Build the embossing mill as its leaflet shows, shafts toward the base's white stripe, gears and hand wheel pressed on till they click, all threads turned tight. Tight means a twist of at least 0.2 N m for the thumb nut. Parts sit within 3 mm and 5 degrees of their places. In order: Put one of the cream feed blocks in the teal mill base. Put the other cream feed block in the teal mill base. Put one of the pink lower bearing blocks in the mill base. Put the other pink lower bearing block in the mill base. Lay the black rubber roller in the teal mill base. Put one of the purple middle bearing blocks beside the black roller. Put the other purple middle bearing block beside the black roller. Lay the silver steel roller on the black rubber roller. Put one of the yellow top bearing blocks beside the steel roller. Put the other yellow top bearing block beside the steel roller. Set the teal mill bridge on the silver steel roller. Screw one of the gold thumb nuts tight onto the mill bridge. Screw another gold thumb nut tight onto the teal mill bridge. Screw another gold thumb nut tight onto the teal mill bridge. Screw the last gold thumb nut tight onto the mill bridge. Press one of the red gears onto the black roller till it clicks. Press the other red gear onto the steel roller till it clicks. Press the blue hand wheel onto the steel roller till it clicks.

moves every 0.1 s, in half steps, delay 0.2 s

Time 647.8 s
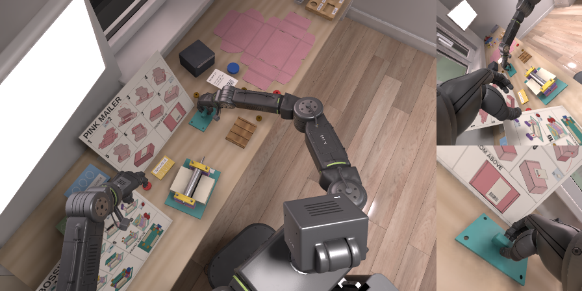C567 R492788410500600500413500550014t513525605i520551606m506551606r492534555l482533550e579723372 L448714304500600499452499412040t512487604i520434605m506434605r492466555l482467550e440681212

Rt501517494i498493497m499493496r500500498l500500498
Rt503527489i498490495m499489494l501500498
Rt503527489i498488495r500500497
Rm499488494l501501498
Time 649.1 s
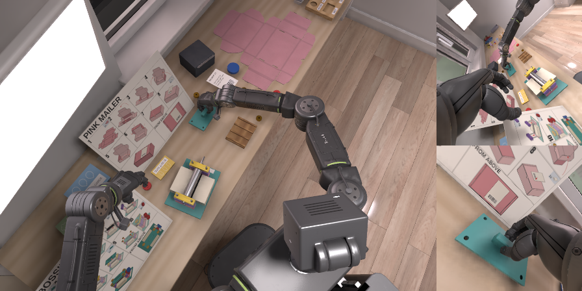C567 R492785410500600500413500550010t513527604i519550605m506550605r492533549l482533544e579721372 L448714304500600499452499412040t512487604i520434605m506434605r492466555l482467550e440681212

R488402375500494500500e521454509
R485406363500494500500e507454506
R484410355499492498500r500501499l500501499e493456503
R484418349497492499500e478464500
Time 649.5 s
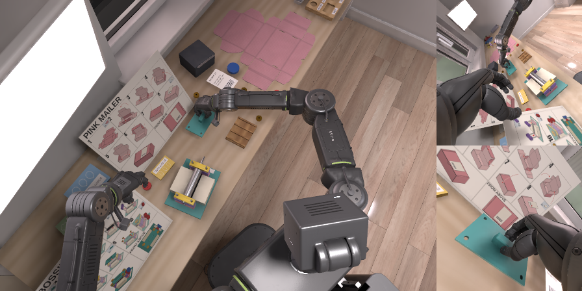C567 R490768393500600500412499547010t513527604i519550605m506550605r492534548l482534544e585714374 L448714304500600499452499412040t512487604i520434605m506434605r492466555l482467550e440681211

R483432343497492499500e464470497
R484452338497492499500e450476494
R484470334499492498500
R483484332500492500500e420486483
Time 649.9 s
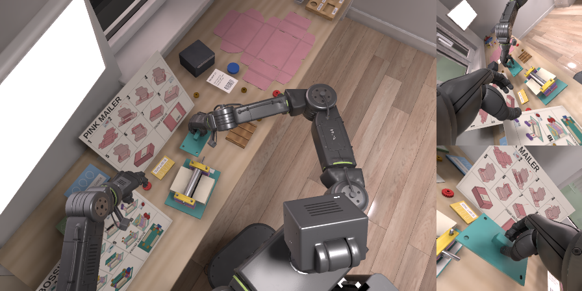C567 R486755367500600500410499544010t513527604i519550605m506550605r492535547l482535543e583707374 L448714304500600499452499412040t512487604i520434605m506434605r492466555l482467550e440681212

R481492333498492501500e410462476
R486510359498492501500e413456471
R493532403e434480475
R499538449e462504485
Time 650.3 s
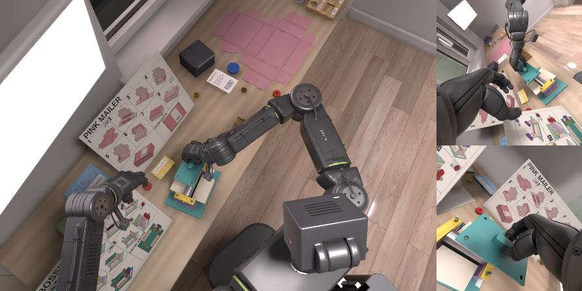C567 R483753338499600500408499539010t513527604i519550605m506550605r492535547l482535543e570703372 L448714304500600499452499412040t512487604i520434605m506434605r492466555l482467550e440681212

R502526480
hold
hold
hold
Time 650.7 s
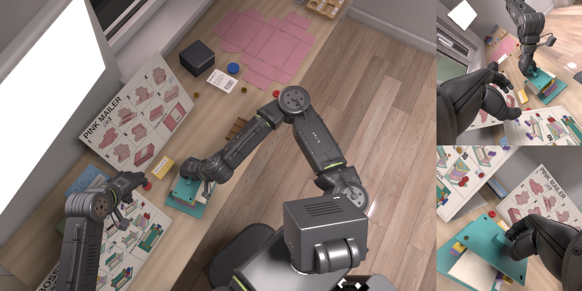C567 R482759328500600500407500538010t513527604i519550605m506550605r492535547l482535543e561701369 L448714304500600499452499412040t512487604i520434605m506434605r492466555l482467550e440681212

hold
hold
hold
hold
hold
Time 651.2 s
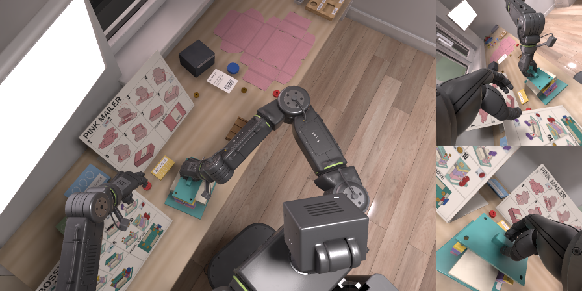C567 R482759328500600500407500538010t513527604i519550605m506550605r492535547l482535543e561702369 L448714304500600499452499412040t512487604i520434605m506434605r492466555l482467550e440681212

hold
hold
R504498500
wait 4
R502502499
R500506500
R501510502
R503510501
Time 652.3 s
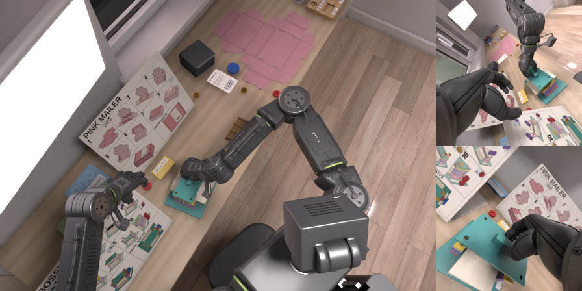C567 R482759328500600500407500538010t513527604i519550605m506550605r492535547l482535543e561702369 L448714304500600499452499412040t512487604i520434605m506434605r492466555l482467550e440681212

R503510501
R502510499
R502510499
R504512498
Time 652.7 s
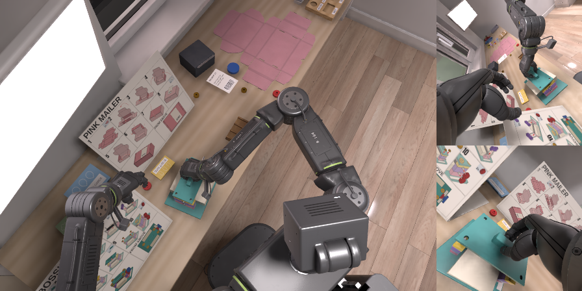C567 R482761329500600500407500538010t513527604i519550605m506550605r492535547l482535543e561703369 L448714304500600499452499412040t512487604i520434605m506434605r492466555l482467550e440681212

R504512498
R502510499
R503510501
R504510498
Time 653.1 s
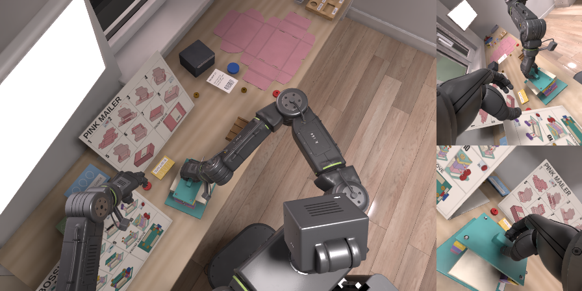C567 R482764328500600500407500538010t513527604i519550605m506550605r492535547l482535543e561705369 L448714304500600499452499412040t512487604i520434605m506434605r492466555l482467550e440681212

hold
R502498499
hold
hold
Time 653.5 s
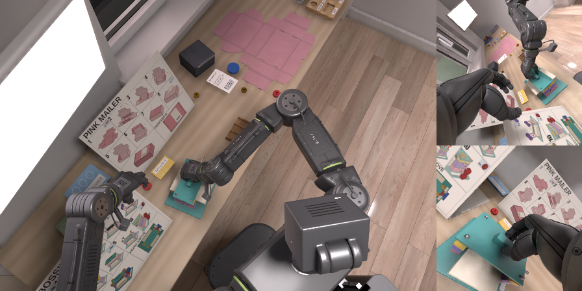C567 R482765328499600500407499538010t513527604i519550605m506550605r492535547l482535543e561706369 L448714304500600500452499412040t512487604i520434605m506434605r492466555l482467550e440681212

hold
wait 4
R504498498
hold
hold
